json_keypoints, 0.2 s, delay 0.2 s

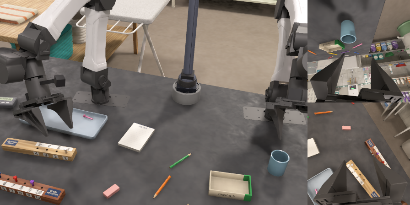R 369 -314 131, 50 33 -80, 81 -50 30, 75. L 305 300 123, 67 -8 -74, 39 89 25, 75. Camera 986 35 719, -79 -12 -61, -15 99 0
{"right": {"points": [309.7, -353.8, 226.8, 330.7, -290.3, 116.5, 407.9, -338.0, 144.5]}, "left": {"points": [224.3, 309.8, 211.7, 323.0, 342.2, 135.1, 286.3, 257.9, 111.1]}}

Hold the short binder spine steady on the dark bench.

{"right": {"points": [313.8, -384.4, 220.1, 329.5, -321.5, 111.1, 400.6, -356.7, 131.9]}, "left": {"points": [237.6, 255.9, 208.3, 329.5, 260.5, 124.7, 297.0, 205.8, 111.2]}}
